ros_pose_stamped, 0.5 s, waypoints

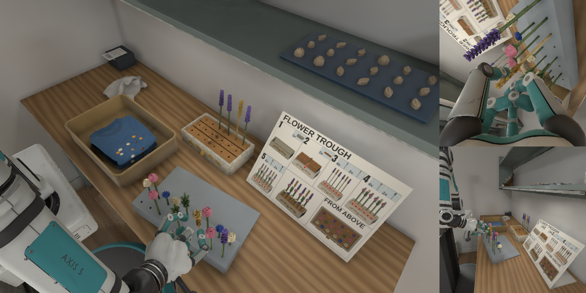R 323 -289 225, 81 30 -50, -34 94 0, 39, tips 0 -22 146, -10 3 116, 18 25 146, -18 25 147, 21 7 90. Base. Camera 181 -519 847, 46 46 -76, 72 -70 2
pose: {position: {x: 0.3231, y: -0.2890, z: 0.2254}, orientation: {x: -0.151, y: 0.853, z: 0.089, w: 0.491}}
gripper: {position: 0.0394}
thumb: {thumb_x: 0.0000, thumb_y: -0.0219, thumb_z: 0.1463}
index: {index_x: -0.0105, index_y: 0.0033, index_z: 0.1160}
middle: {middle_x: 0.0177, middle_y: 0.0249, middle_z: 0.1463}
ring: {ring_x: -0.0181, ring_y: 0.0247, ring_z: 0.1468}
little: {little_x: 0.0205, little_y: 0.0067, little_z: 0.0904}
base: {forward: 0.0000, left: 0.0000, turn_left: 0.000}

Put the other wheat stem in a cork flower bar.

pose: {position: {x: 0.3543, y: -0.2781, z: 0.2256}, orientation: {x: -0.156, y: 0.851, z: 0.088, w: 0.493}}
gripper: {position: 0.0400}
thumb: {thumb_x: 0.0000, thumb_y: -0.0220, thumb_z: 0.1463}
index: {index_x: -0.0129, index_y: 0.0042, index_z: 0.1116}
middle: {middle_x: 0.0177, middle_y: 0.0250, middle_z: 0.1463}
ring: {ring_x: -0.0182, ring_y: 0.0246, ring_z: 0.1468}
little: {little_x: 0.0200, little_y: 0.0069, little_z: 0.0936}
base: {forward: -0.0002, left: -0.0002, turn_left: 0.000}
